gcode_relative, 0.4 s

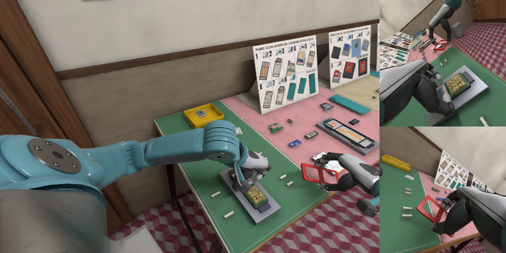R 630 6 58, 12 39 -91, 76 56 33, 45, tips 15 17 124, 21 76 126, 5 77 126. L 461 136 43, -3 -11 -99, -96 27 0, 27, tips 16 -18 107, 17 -75 108, 6 -44 70. Base. Camera 158 62 490, 51 55 -66, 73 -68 0

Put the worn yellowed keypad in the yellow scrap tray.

T1 G91 G1 X0.0 Y0.0 Z0.0 A0.0 B0.0 C0.0 S29.8
T2 G91 G1 X-6.0 Y-23.1 Z-1.7 A3.4 B-1.1 C0.0 S27.4
T2 M100 (middle) 0.0 0.3 1.5
